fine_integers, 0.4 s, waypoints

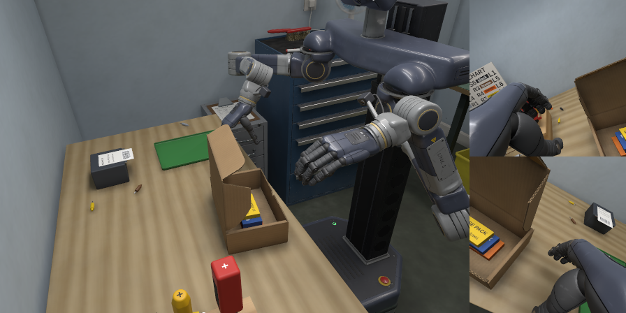R 450 -48 918, -7 23 -97, 100 -1 -8, 96, tips 15 -12 123, 21 105 124, 4 106 125, -13 105 122, -28 104 102. L 422 337 1052, 50 -20 -84, -87 -9 -49, 51, tips 15 -15 124, 21 -80 126, 4 -81 126, -12 -82 122, -27 -84 109. Base. Camera 751 837 1480, -25 -80 -54, -94 34 -6
45049,-4783,91767,-20869,-20476,-1583,9600,1493,-1165,12317,2076,10510,12430,392,10564,12542,-1280,10500,12187,-2773,10391,10247,42158,33658,105180,-20372,19599,-7617,5062,1544,-1479,12429,2096,-7980,12551,437,-8102,12558,-1238,-8198,12179,-2740,-8386,10943,0,0,0

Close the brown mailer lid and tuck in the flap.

50539,-6480,90075,-17826,-19785,-3326,9600,1497,-1206,12327,2071,10558,12466,395,10591,12537,-1279,10659,12195,-2773,10354,10298,43154,24754,107490,-20426,19700,-8219,5378,1543,-1238,12431,2096,-8163,12551,336,-8133,12557,-1241,-8177,12177,-2737,-8369,10946,-20,19,1
